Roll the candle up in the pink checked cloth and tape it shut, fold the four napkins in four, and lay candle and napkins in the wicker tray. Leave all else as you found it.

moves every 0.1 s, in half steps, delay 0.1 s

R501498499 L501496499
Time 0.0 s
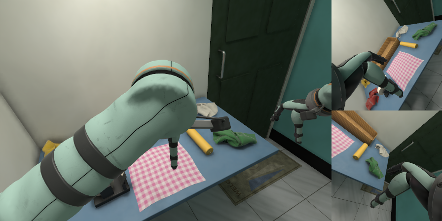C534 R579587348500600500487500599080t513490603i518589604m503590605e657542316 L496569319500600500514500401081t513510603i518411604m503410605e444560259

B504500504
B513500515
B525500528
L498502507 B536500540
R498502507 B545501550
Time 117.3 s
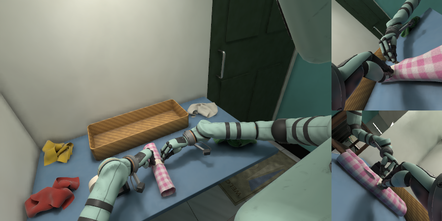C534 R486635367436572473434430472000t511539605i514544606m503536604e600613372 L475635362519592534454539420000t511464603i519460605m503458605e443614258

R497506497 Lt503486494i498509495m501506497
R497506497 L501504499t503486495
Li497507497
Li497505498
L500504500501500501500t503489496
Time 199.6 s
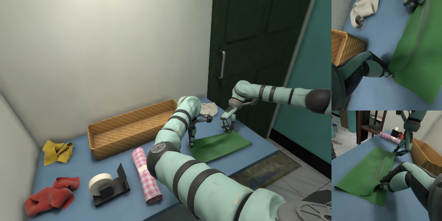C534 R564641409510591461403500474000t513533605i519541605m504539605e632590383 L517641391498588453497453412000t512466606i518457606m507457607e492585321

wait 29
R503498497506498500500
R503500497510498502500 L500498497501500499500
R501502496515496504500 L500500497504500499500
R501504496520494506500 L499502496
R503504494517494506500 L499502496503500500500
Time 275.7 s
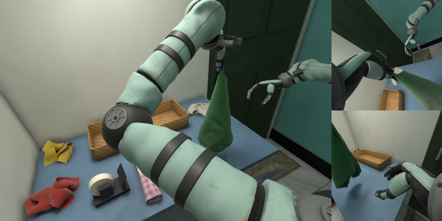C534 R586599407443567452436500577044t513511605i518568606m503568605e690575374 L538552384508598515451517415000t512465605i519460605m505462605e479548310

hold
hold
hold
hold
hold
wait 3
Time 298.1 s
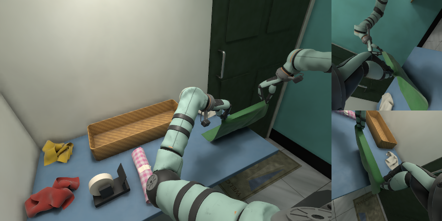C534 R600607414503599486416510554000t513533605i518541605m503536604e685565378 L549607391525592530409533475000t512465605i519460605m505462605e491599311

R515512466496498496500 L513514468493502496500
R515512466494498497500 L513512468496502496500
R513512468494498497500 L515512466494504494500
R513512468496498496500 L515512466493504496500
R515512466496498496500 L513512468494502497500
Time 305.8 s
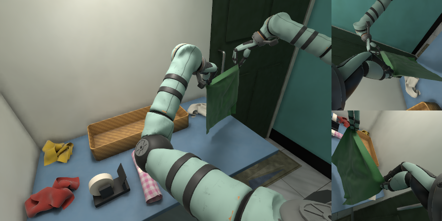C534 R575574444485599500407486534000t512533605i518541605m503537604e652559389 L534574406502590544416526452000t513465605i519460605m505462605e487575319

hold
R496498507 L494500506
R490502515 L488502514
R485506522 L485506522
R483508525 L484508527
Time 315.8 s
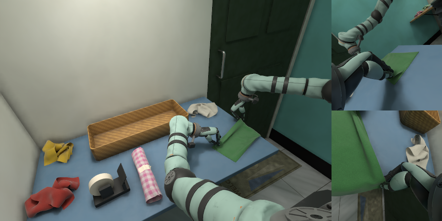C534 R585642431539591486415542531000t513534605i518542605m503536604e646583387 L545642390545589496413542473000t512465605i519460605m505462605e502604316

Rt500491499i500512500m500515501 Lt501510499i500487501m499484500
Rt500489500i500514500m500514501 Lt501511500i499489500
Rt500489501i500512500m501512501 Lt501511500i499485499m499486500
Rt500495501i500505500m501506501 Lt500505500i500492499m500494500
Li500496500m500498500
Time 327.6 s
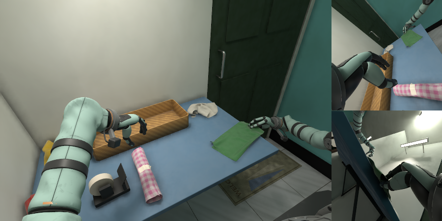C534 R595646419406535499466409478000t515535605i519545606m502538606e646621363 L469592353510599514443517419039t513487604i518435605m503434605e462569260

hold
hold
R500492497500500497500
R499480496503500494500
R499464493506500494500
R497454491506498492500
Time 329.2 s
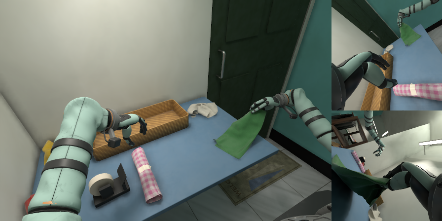C534 R588617414420559508443427463000t515535605i520544606m502538605e650628354 L469592353510599514443517419039t513487604i518435605m503434605e462568259

R480454483509498486500e491490514
R482454481509498486500
R479456481509500486500t501522490
R478456480510502487500
R476456478510502487500
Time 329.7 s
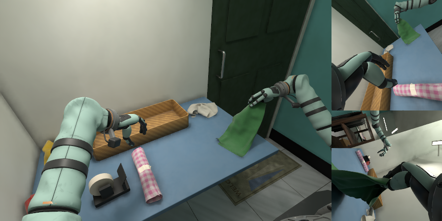C534 R583605409429569514433439457000t515535605i520544606m502538605e650625358 L469592353510599514443517419039t513487604i518435605m503434605e462568259

R475456477509500486500
R474458476509500486500
R471460475509502486500e484482524
R471462475509502486500e481480524
R469464474510502487500
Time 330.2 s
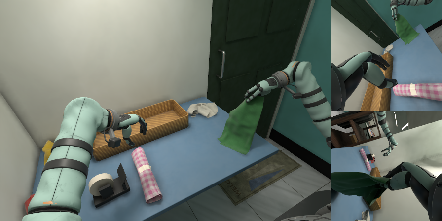C534 R575594403440577521425454454000t515536605i520544606m502538605e648620364 L469592353510599514443517419039t513487604i518435605m503434605e462568259

R469466474510502487500
R471470473507502487500
R471472473507502487500
R468472473507502487500
R467472471507504487500e470470524
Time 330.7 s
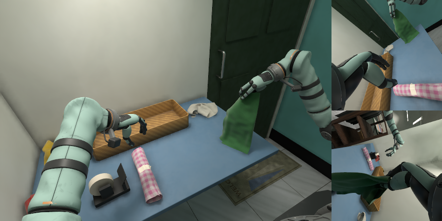C534 R566586396451582529418468452000t514536605i520544606m502538605e644613371 L469592353510599514443517419039t513487604i518435605m503434605e462568259

R467474471507504487500e467470521
R464476471507504487500e467466521
R464478468507504487500e466464519
R465480470507502487500
R467480471507502490500
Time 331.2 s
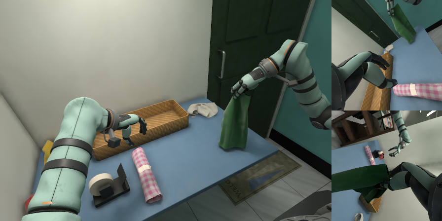C534 R555581389463585537413483454000t514536605i520544606m502538605e636603377 L469592353510599514443517419039t513487604i518435605m503434605e462568259

R475486477504504493500
R482490484503502494500
R492492491
R501496496500500500500
hold
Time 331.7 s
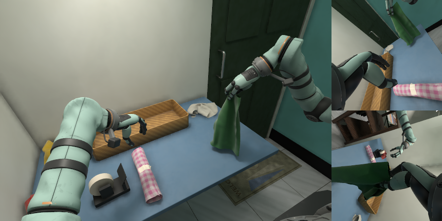C534 R550578384469586541411490455000t514536605i520544606m502538605e630596380 L469592353510599514443517419039t513487604i518435605m503434605e462568259

hold
hold
R501496499
hold
hold
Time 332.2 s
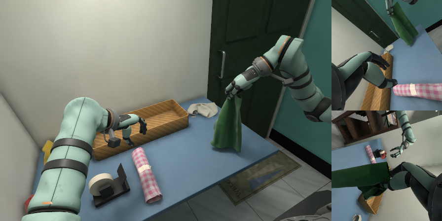C534 R550578384469586540411489455000t514536605i520544606m502538605e630596380 L469592353510599514443517419039t513487604i518435605m503434605e462568259

hold
hold
hold
hold
hold
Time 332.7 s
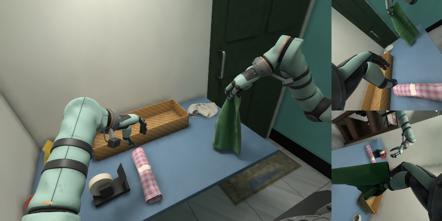C534 R550578384469586540411489455000t514536605i520544606m502538605e630596380 L469592353510599514443517419039t513487604i518435605m503434605e462568259

hold
hold
hold
hold
hold
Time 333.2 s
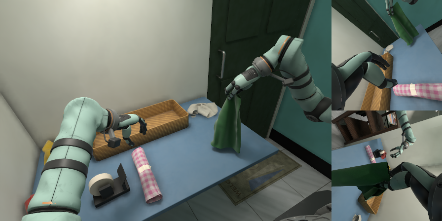C534 R550578384469586540411489455000t514536605i520544606m502538605e630596380 L469592353510599514443517419039t513487604i518435605m503434605e462568259

hold
hold
hold
hold
hold
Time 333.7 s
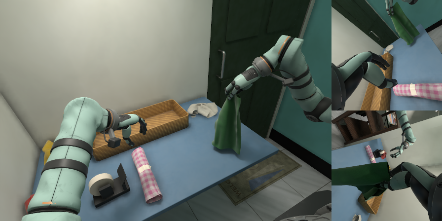C534 R550578384469586540411489455000t514536605i520544606m502538605e630596380 L469592353510599514443517419039t513487604i518435605m503434605e462568259

hold
hold
hold
hold
hold
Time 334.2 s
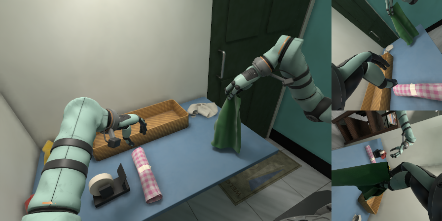C534 R550578384469586540411489455000t514536605i520544606m502538605e630596380 L469592353510599514443517419039t513487604i518435605m503434605e462568259

hold
hold
hold
hold
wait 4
R496496496 L500496497
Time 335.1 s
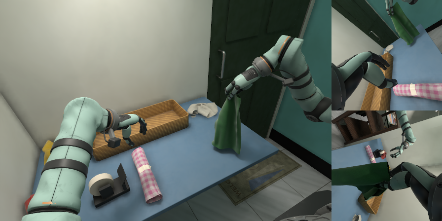C534 R550578384469586540411489455000t514536605i520544606m502538605e630596380 L469592353510599514443517419039t513487604i518435605m503434605e462568259

R486496491501502499500 L497494497
R479496487 L494494494
R472496483501500499500e468496492 L493494493
R468494481501502499500e462494492 L492494494
R466494482501502499500e463490494 L492494494
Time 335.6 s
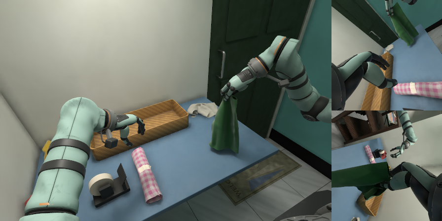C534 R544578382470586541411491455000t514536605i520544606m502538605e625595379 L468591352510599514443517419039t513487604i518435605m503434605e462568259

R466496482501502499500e465490492 L493492493
R466496480501502499500e465490490 L492492491
R466494480501500499500e465490490 L490494493
R468496481501500499500e466490488 L492494494
R466496482501502499500 L492494494
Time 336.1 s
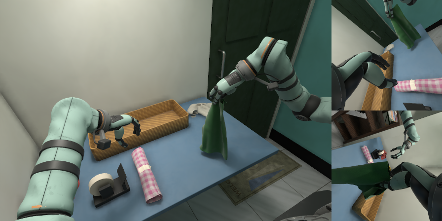C534 R534578377473587542410493457000t514536605i520544606m502538605e616592377 L464590350510599514443517419039t513487604i518435605m503434605e462567258

R465496481501502499500 L490492493
R466498480e475482494 L492492491
R468496481501500499500e483472503 L493492493
R468496481e484466504 L492494494
R466496482e484466504 L492494494
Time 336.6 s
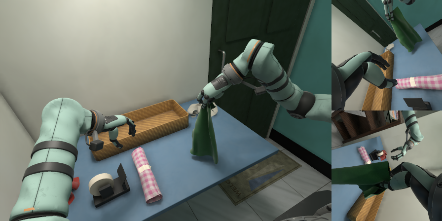C534 R524578372476587544409496458000t514536605i520544606m502538605e608586376 L461589349510599514443517419039t513487604i518435605m503434605e462567258

R465496481501500499500e483464503 L490494493
R465496481e480464500 L490492493
R464496480e480464497 L492492491
R464498480500500500500e477464494 L493494493
R464498480501500499500e478462491 L492494494
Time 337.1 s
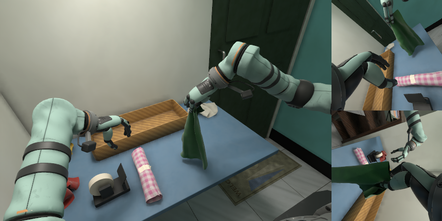C534 R513578367477587545409498458000t514536605i520544606m502538605e603576376 L458588347510599514443517419039t513487604i518435605m503434605e462566257

R465498481e476464490 L492492494
R465498481e476466487 L492492491
R468500481500500500500e478470485 L492494491
R469500483e473478481 L492494494
R469502483 L492494494
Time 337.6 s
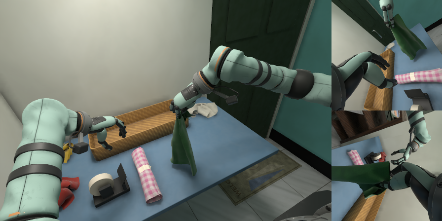C534 R502579362479587545409500458000t514536605i520544606m502538605e597565373 L454588346510599514443517419039t513487604i518435605m503434605e462565257

R475504485 L492492494
R480508488 L493492493
R487512490 L496494496
R493512493 L499496496
R499508496 L500496497
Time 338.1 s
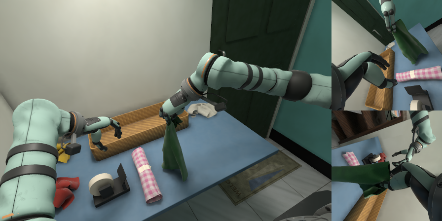C534 R495581359479587545409500458000t514536605i520544606m502538605e591565369 L452587344510599514443517419039t513487604i518435605m503434605e462565258

hold
hold
R504496499501500499500
hold
hold
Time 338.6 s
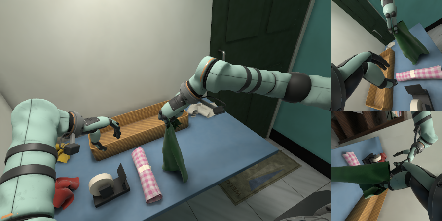C534 R494583359479587545409500458000t514536605i520544606m502538605e591565368 L451587344510599514443517419039t513487604i518435605m503434605e462565258

hold
hold
R503496500 L504496499
R504496501 L506496497
hold
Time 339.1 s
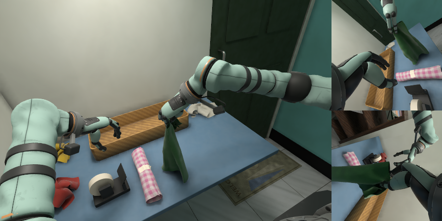C534 R494583359479587546409500458000t514536605i520544606m502538605e591565368 L451587344510599514443517419039t513487604i518435605m503434605e462565258

hold
hold
hold
hold
hold
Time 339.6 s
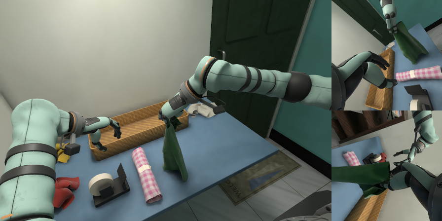C534 R494583359479587545409500458000t514536605i520544606m502538605e591565368 L451587344510599514443517419039t513487604i518435605m503434605e462565257

hold
R504498499
R508502500500500503500
R513506502499500504500
R517508506499500504500
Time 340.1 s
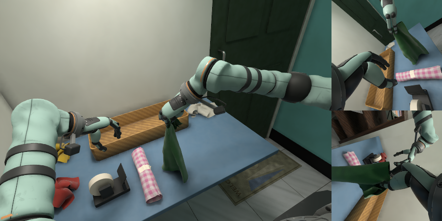C534 R495583359479586545409500458000t514536605i520544606m502538605e592566369 L451587344510599514443517419039t513487604i518435605m503434605e462565257

R522512509497500506500
R525512509497500506500
R527508510497500506500
R530506510497500506500
R531504512497500506500
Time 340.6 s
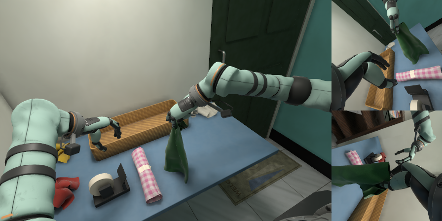C534 R500587361474586543409494458000t514536605i520544606m502538605e598572373 L451587344510599514443517419039t513487604i518435605m503434605e462565257

R531502512497500506500
R531502512497500506500
R531504512
R531506512497500503500
R529506513497500506500
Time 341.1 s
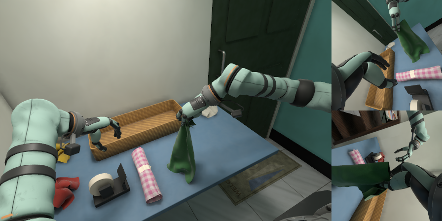C534 R508589365470586541410488458000t514536605i520544606m502538605e607577378 L451587344510599514443517419039t513487604i518435605m503434605e462565257

R528504512499500504500
R530506510497500503500
R530506510499500504500
R528508512499500504500
R528508512497500503500
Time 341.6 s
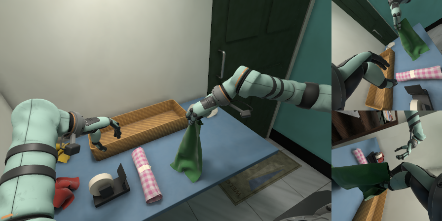C534 R515591368466585539411483458000t514536605i520544606m502538605e616582381 L451587344510599514443517419039t513487604i518435605m503434605e462565257

R530508510499500504500
R528510509499500504500
R527512510497500503500
R524514510497500503500
R524516510499500504500
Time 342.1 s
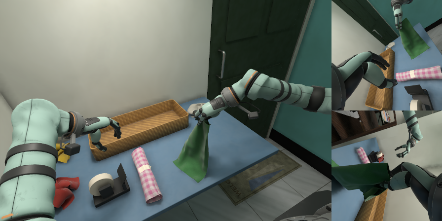C534 R522595372463585538411479459000t514536605i520544606m502538605e625587383 L451587344510599514443517419039t513487604i518435605m503434605e462565257

R525516509
R525516509499500501500
R524516507497500503500
R522518509
R522520509
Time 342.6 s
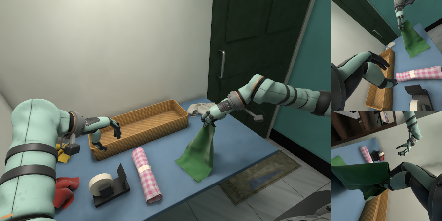C534 R528600374460584536412476459000t514536605i520544606m502538605e633592383 L451587344510599514443517419039t513487604i518435605m503434605e462565257

R521518507500500503500
R521518507
R520520506
R517518506
R515514504
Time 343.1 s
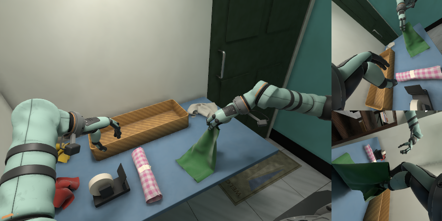C534 R533606377459584536412475459000t514536605i520544606m502538605e640597381 L451587344510599514443517419039t513487604i518435605m503434605e462565257

R511510503e509514492
hold
hold
R503498497
hold
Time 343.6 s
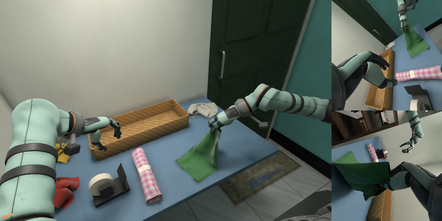C534 R535609378459584536412475459000t514536605i520544606m502538605e642599380 L451587344510599514443517419039t513487604i518435605m503434605e462565257

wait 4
R501502499501500499500
R501510499501498496500
R503516497503496492500
R501518496506496489500
R499518496509496486500
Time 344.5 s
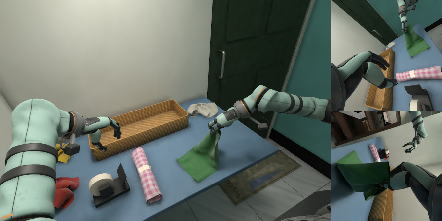C534 R535612378462585537412478457000t514536605i520544606m502538605e641599380 L451587344510599514443517419039t513487604i518435605m503434605e462565257

R496516493509496483500
R492512489509496483500
R485508487509496483500
R479508484510496482500
R478508483510496482500
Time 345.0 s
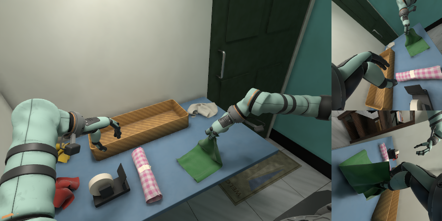C534 R533617376473586542412496453000t514536605i520544606m502538605e634595381 L451587344510599514443517419039t513487604i518435605m503434605e462565257

R479506484509496483500
R479508484509496483500
R480510486509496486500
R483510486509498486500
R483510486507498487500
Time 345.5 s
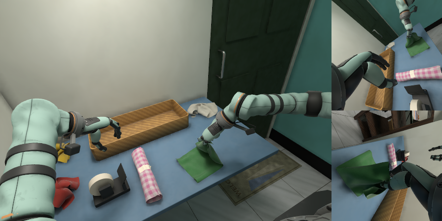C534 R527620372485586549415514450000t514536605i520544606m502538605e621590380 L451587344510599514443517419039t513487604i518435605m503434605e462565257

R483512486507498487500
R483512486509498489500
R483514486507498490500
R485512487506498489500
R486514486507498487500
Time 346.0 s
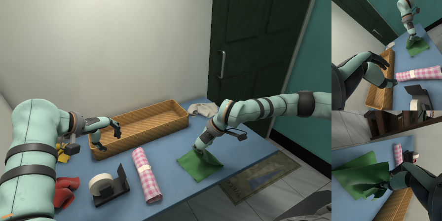C534 R521625369495583555418528450000t514536605i520544606m502538605e611587377 L451587344510599514443517419039t513487604i518435605m503434605e462565257

R486514486509498489500
R486514486509498489500
R486514486509498489500
R487516487509498489500
R487518487509498489500t501522490
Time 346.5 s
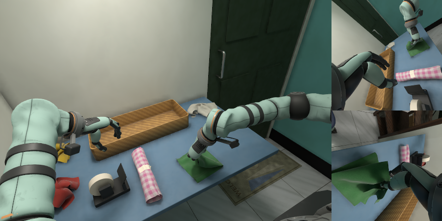C534 R517629365504579561423542451000t514536605i520544606m502538605e602585372 L451587344510599514443517419039t513487604i518435605m503434605e462565257

R489518489507498490500
R492518489507500490500
R493518490507500490500
R494520491506500492500
R496518493504500493500
